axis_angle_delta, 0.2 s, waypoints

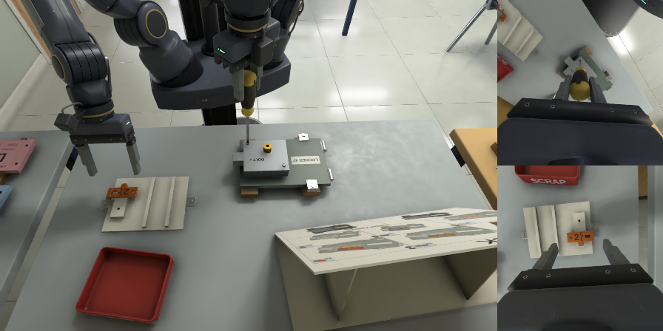R 449 -323 82, 40 -10 -91, -26 -97 0, 88. L 450 -13 230, -3 -2 -100, -48 88 0, 33. Base. Camera 870 -126 582, -56 15 -82, 28 96 -2

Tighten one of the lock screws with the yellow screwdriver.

left position: 0.1 -0.1 -0.3; rotation: 0.00 0.00 -1.00 31.5; gripper: 2.4
base: 0.0 0.0 0.0
